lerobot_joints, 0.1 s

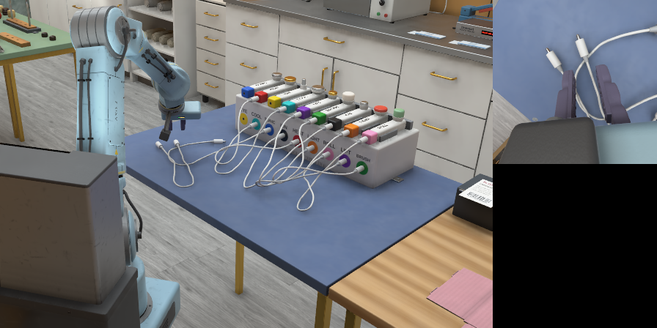R joints -25 22 -29 112 43 31 -70, 597 56 77, 50 19 -85, 36 -93 0, 23. Torso joints 343. Camera -834 -489 706, 88 20 -44, 24 -97 2
{"j1.pos": -25.2, "j2.pos": 21.6, "j3.pos": -28.7, "j4.pos": 111.6, "j5.pos": 43.1, "j6.pos": 31.0, "j7.pos": -69.7, "grip.pos": 32, "t1.pos": 343.4}

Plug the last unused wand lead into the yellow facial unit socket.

{"j1.pos": -22.1, "j2.pos": 23.5, "j3.pos": -25.8, "j4.pos": 109.5, "j5.pos": 44.0, "j6.pos": 32.9, "j7.pos": -74.6, "grip.pos": 33, "t1.pos": 343.3}
